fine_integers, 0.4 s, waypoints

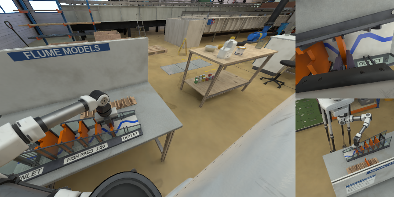R 651 -11 63, 0 0 -100, -10 -99 0, 11. Base. Camera 243 -41 591, 65 -36 -67, -49 -87 0
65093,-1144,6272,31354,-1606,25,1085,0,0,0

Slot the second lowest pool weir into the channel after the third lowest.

65094,-1131,6274,31353,-1597,32,3385,0,1,0
